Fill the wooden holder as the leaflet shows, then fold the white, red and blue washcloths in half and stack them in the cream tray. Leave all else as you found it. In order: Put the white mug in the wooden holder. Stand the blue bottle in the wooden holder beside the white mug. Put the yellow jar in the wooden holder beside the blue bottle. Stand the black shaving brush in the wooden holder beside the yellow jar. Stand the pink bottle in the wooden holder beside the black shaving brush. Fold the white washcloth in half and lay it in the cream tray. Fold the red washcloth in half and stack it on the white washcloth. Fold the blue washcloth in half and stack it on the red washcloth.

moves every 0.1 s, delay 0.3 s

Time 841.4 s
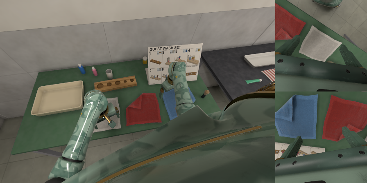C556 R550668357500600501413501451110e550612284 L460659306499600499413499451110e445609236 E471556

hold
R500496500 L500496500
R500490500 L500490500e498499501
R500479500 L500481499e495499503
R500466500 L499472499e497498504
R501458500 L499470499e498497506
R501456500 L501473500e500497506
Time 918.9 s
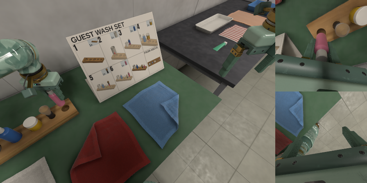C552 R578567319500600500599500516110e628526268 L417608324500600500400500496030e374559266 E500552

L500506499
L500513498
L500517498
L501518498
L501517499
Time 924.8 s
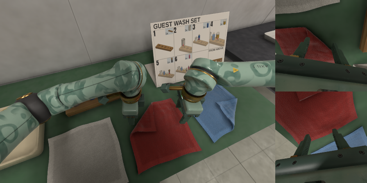C552 R544614308500600500499500600060e616543288 L495614308500600499499501600060e432579298 E500552

B468539562
B471536556
B475532550
B479528542
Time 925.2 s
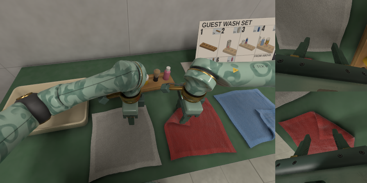C552 R544614308500600500499500600060e616543288 L495614308500600499499501600060e431579298 E500552

L501500500 B483522534
B487516524
B493509515
hold
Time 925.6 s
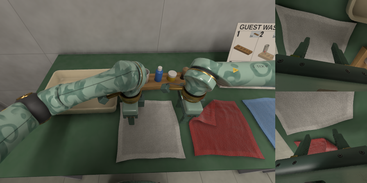C552 R544614308500600500499500600060e614543289 L495614308500600499499501600060e430579296 E500552

hold
hold
hold
hold
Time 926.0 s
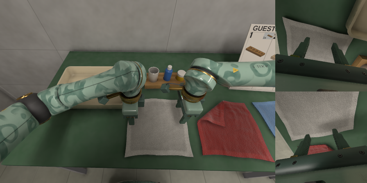C552 R544614308500600500499500600060e612543289 L495614308500600499499501600060e427579295 E500552

hold
hold
R503505498 L501505499500501500500
R505511497500501500500 L503511499
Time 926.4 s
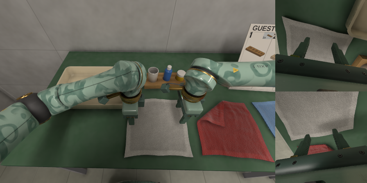C552 R544614308500600500499500600060e612543289 L495614308500600499499501600060e427579295 E500552

R509520495500503500500 L505519500500502500500
R511525495500503500500 L507525500501503500500
R509526496500502500500 L505525500e508524483
R506522497 L503522499
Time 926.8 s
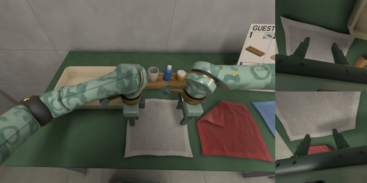C552 R545617308500600500500500600060e612544288 L495617308500600499500501600060e428581294 E500552

R502519498 L501519499500501499500
R500517499 L500517500
R500516499 L500515500
R500514500 L500514500
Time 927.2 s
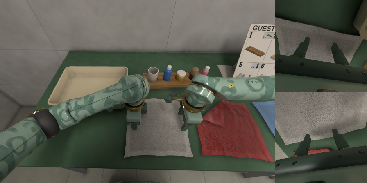C552 R548627306500600500503500600060e614550286 L497627308500600500503500600060e431590288 E500552

R500511500 L500511500
R500508500 L500508499
hold
L500508499
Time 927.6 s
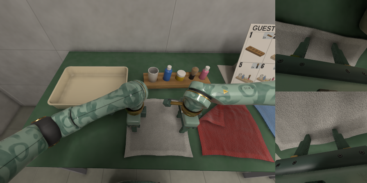C552 R548633306500600500503500600060e613554286 L497633308500600500503500600060e431594284 E500552

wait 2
R500506500500501500494 L500505499500500500494
R500504500500501500490 L500503499500500500490
R500504500500500500490 L500503500500500500490
R500504500500500500490 L500503500500500500490
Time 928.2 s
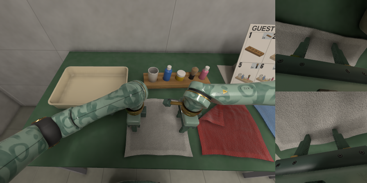C552 R548633307500600500503500600060e613554287 L497633309500600500503500600060e432594284 E500552

R500504500500500500490 L500503500500500500490
R500504500499500500490 L500503500500500500490
R500504500499500500490 L499503500499500500490
R501504500500500500490 L499503500500500501490
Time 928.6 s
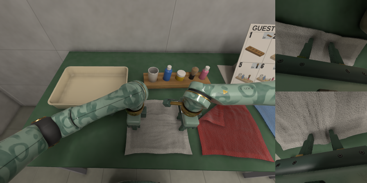C552 R548633306500600501503499600042e613554286 L497633308500600500504500600037e431594284 E500552

R501504500500500500490 L499503500500500501490
R501504499500501500490 L500503500500500500490e502504496
R501504500499501500490 L500503500500500500490
R501504500499500500492 L499503500500500500492
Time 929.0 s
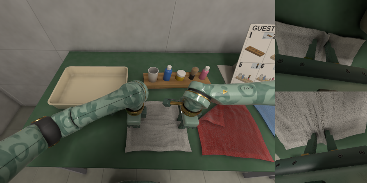C552 R548633306500600500503500600024e613554286 L497633308500600500504500600019e431594284 E500552

R500504500500500500492 L499503501500500500495
R500504500500500500500
hold
hold
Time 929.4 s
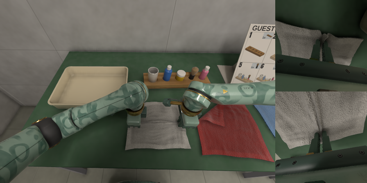C552 R548633307500600500503500600008e613554286 L497633308500600500504500600007e432595283 E500552

R501498500 L499497501
R501490500 L499489501
R500475500 L499475500
R500460499 L499461499
R500450499 L499450499
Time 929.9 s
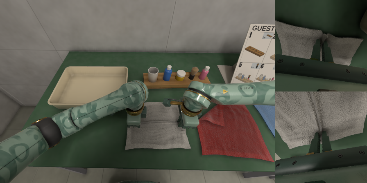C552 R548632306500600500503500600007e613553286 L497632308500600500504500600007e432594283 E500552

R500445500 L499445500
R498444502501500500500 L497443503500500501500
R495444505502501499500 L494444506501500501500
R490447510504501499500 L490447512504501500500
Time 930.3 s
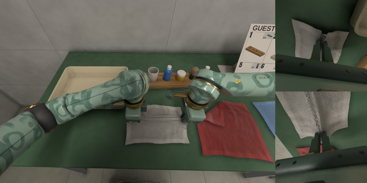C552 R548618306500600500504500600007e615546285 L497618308501600501504499600007e429583292 E500552

R485451516506502499500 L485452519506502499500
R479461523508502499500 L479462528508502499500
R474472530509503499500 L474473535509502499500
R468485536510503499500 L469485541510503499500e475497494
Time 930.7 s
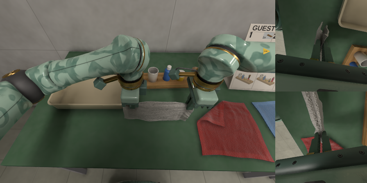C552 R546595308500600504504496600007e615534286 L495595311500600504504496600007e426562303 E500552

R465493540510503499500 L466493545510503499500e476509490
R463498542510502499500 L464498547510503499500e481520488
R463500543511503499500 L464499548511503499500e487526487
R463501543511503499500 L464500548511502500500e492528488
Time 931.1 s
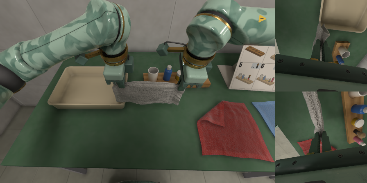C552 R536583320502599516508484598007e604526293 L485583324503599516508484598007e417554302 E500552

R464501542511503499500 L464500548511502500500
R466501539510502500500 L467500543510502500500
R471501534509501500500 L471499537510502500500
R479500524507501500500 L480499527508501500500
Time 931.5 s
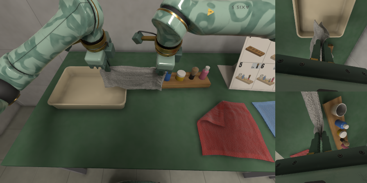C552 R521582338505596529512471595007e587525302 L470582344505596529511471595007e411563297 E500552

R487501515505501500500 L488500517505501500500
R494501507 L495500508
R499501503502500500500
hold
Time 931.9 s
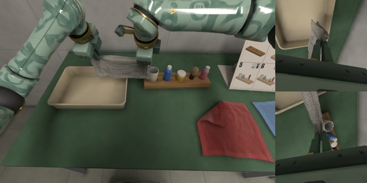C552 R509582351506592539514460591007e573526305 L458582359506592540514460591006e411570294 E500552

hold
L501499499501500500500
hold
R500499499 L500500499501500500500
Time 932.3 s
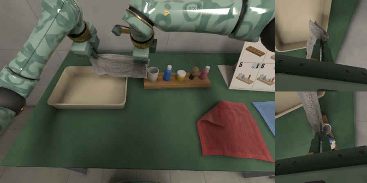C552 R507582354507591542514458590007e571526306 L456582362507591541514459590006e411571294 E500552

hold
hold
B501502503
B503511516
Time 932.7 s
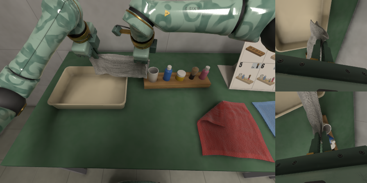C552 R507582354506591542514458590007e571526306 L457582362507591541514458590006e411571294 E500552

L499499500 B506522534
B508532548
B508534551
B507528542
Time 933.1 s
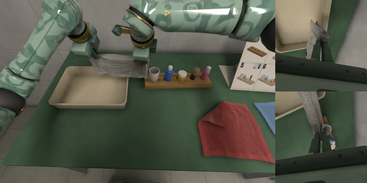C552 R507582354506591542514458590007e570526306 L456582362506591542514458590006e410571294 E500552

B504515523
hold
hold
hold
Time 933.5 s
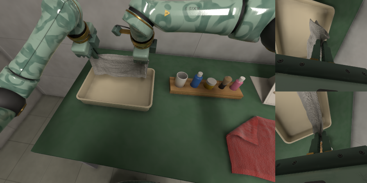C552 R507582353507591542514458590007e572526305 L457582362507591542514458590007e413571294 E500552

hold
hold
hold
hold
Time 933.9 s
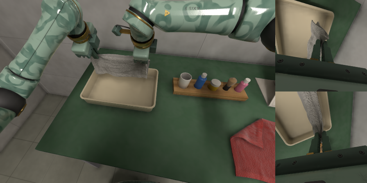C552 R507582354506591542514458589007e571526306 L456582362506591542514458589007e411571294 E500552

hold
hold
hold
hold
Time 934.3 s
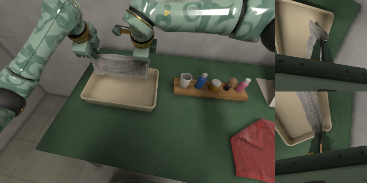C552 R507582354506591542514458589007e571526306 L456582362507591542514458589007e411571294 E500552

hold
hold
hold
hold
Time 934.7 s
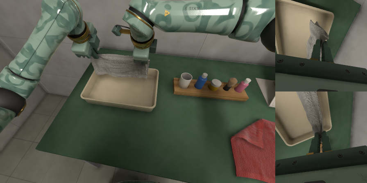C552 R507582354506591542514458589007e571526306 L457582362507591542514458589007e411571294 E500552

hold
R501499504 L501499504
R502499510 L502499511
R504500520 L504500521
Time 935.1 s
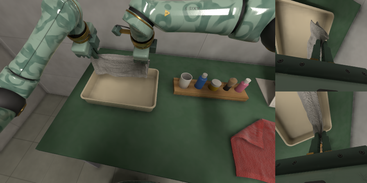C552 R507582354506591542514458589007e571526306 L457582362507591542514458589007e411571294 E500552

R505502528500501500500 L505501529
R506507530 L506507531501501500500
R505514527 L505513528
R503523519 L504523520
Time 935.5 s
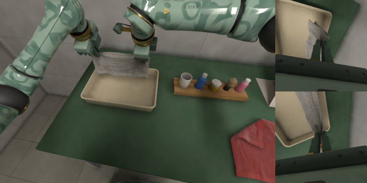C552 R508582358507591542514458590007e570527306 L457582366507591541514458590007e415570296 E500552

R502531510 L502531511
R501536503 L501536504
R500536499 L500536499
R499532493 L499532493
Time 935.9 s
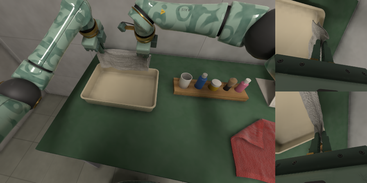C552 R510588369507591541515458590007e566532307 L459588377507591541515458589007e422569299 E500552

R498527487500500500500 L498527487500500500500
R497521481 L496521480499500500500
R496518476499500500500 L496518476
R496517475 L496517475
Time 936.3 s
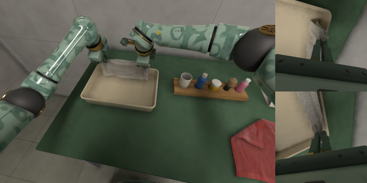C552 R510603369507591541515458589007e566540307 L460603378507591542515458589007e422576295 E500552

R496518475499500500500 L496519476499500500500
R497520477498500500500 L496520477498499500500
R497521478 L496521477498499500500
R497521479498500500500 L497521478498500500500
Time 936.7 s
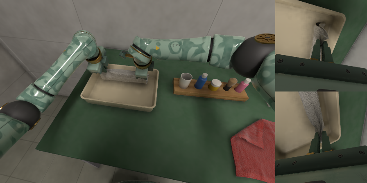C552 R508611360507591541515459590007e567544307 L458611369507591541516458590007e416583289 E500552

R497520479e502515498 L497520480e494513484
R497518481 L497518482499500500500
R497516484499500501500 L497517484
R497513487 L497513487499500500500
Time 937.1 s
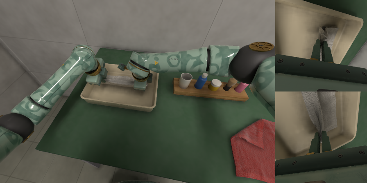C552 R507620351507592539515461591007e568549306 L456620360506592539516461591007e411588282 E500552

R499509491499500500500e498501500 L499509491
R500505494e497496501 L500505494499499500500
R500502497e497495501 L500502497
Re499497501
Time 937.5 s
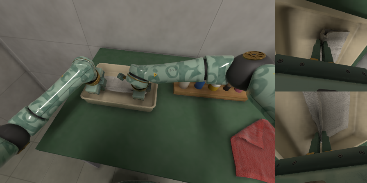C552 R506627345506592538516462591007e568554306 L455627353506592538516462591007e409592276 E500552

L500500500
hold
R500499500
hold
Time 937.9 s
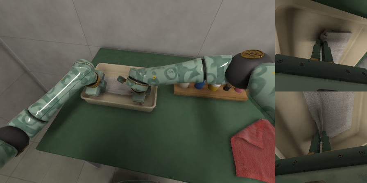C552 R506629343506593537516462591007e567552306 L455628352506593537515462591007e409593275 E500552

hold
R500500499500500500527 L500500499500500500527
R500500498 L500499498
R499500497 L499499497
R499499496 L499499496
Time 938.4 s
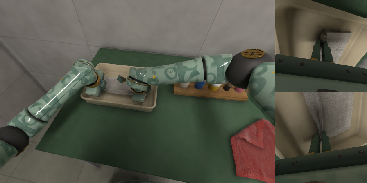C552 R506628343506593537516463591007e567552306 L455628352506593537515462591007e409593275 E500552

R499496496 L499497496
R500492497 L499493496
R501484499 L499484498
R504475501499501501500 L499476498499500500500
